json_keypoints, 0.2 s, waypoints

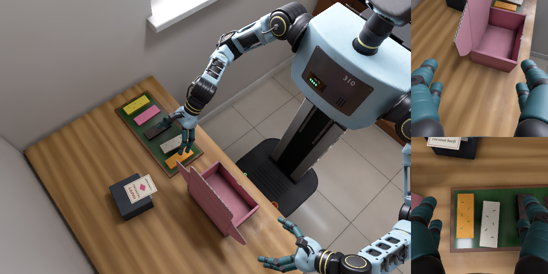R 517 -267 122, 59 -1 -81, -2 -100 0, 112, tips 19 -65 131, 19 65 131, -19 65 131, -19 -65 131. L 513 216 196, 24 -73 -64, -95 -31 0, 110, tips 19 63 132, 19 -63 131, -19 -63 131, -19 63 132. Base. Camera 776 160 1079, -32 -33 -89, -77 64 4
{"right": {"points": [446.5, -265.3, 219.4, 518.7, -200.7, 122.7, 515.7, -332.4, 122.2], "thumb": [18.6, -64.6, 131.3], "index": [18.6, 64.9, 131.2], "middle": [-18.6, 64.9, 131.2], "ring": [-18.6, -64.8, 131.3]}, "left": {"points": [484.7, 303.2, 273.0, 451.4, 195.6, 196.0, 574.9, 236.1, 195.7], "thumb": [18.6, 62.8, 131.6], "index": [18.6, -63.4, 131.5], "middle": [-18.6, -63.5, 131.5], "ring": [-18.6, 63.4, 131.5]}, "base": [0.0, 0.0, 0.000]}

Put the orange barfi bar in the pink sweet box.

{"right": {"points": [445.5, -251.7, 205.8, 517.5, -197.5, 109.1, 515.0, -308.3, 108.7], "thumb": [18.6, -52.6, 131.3], "index": [18.6, 52.9, 131.2], "middle": [-18.6, 52.9, 131.2], "ring": [-18.6, -52.8, 131.3]}, "left": {"points": [484.7, 303.1, 273.1, 461.3, 198.8, 195.9, 565.1, 232.8, 195.7], "thumb": [18.6, 51.8, 131.6], "index": [18.6, -52.5, 131.5], "middle": [-18.6, -52.5, 131.5], "ring": [-18.6, 52.4, 131.5]}, "base": [0.0, 0.1, 0.000]}
